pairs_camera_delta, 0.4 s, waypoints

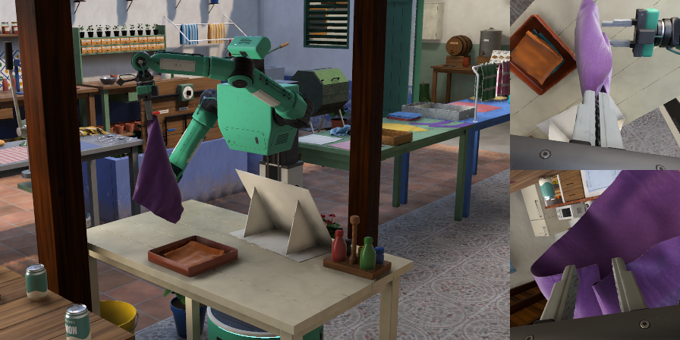R -397 93 2582, 16 32 -93, 99 -5 16, 36. L -396 -202 2484, 12 97 23, 4 -24 97, 2. Base. Camera 887, -1 -97 -24

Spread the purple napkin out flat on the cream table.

R: position x=+2 y=+9 z=+3 rotation rx=+0.0 ry=-0.3 rz=-0.6 | L: position x=+0 y=+0 z=+0 grip=-2 | base forward=+0 left=+0 turn_left=+0.0
